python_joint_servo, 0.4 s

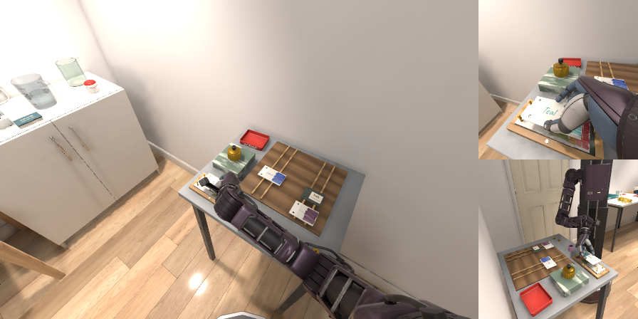R joints 22 14 -43 103 -15 -72 108, 544 -12 840, 48 49 -72, 71 -70 0, 27, tips 12 11 105, 13 64 105, 5 37 56, -8 35 49, -18 34 45. Torso joints 666. Base. Head -10 47. Camera 130 -15 1388, 68 -12 -73, -17 -99 0
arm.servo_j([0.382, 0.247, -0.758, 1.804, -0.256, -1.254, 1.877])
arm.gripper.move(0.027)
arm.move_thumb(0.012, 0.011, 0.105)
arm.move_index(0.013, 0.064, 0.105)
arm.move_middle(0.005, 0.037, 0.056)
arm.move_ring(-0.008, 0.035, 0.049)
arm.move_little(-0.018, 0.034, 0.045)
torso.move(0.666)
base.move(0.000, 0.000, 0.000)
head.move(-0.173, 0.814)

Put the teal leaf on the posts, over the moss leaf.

arm.servo_j([0.386, 0.239, -0.760, 1.790, -0.259, -1.250, 1.878])
arm.gripper.move(0.012)
arm.move_thumb(0.013, 0.017, 0.104)
arm.move_index(0.013, 0.059, 0.105)
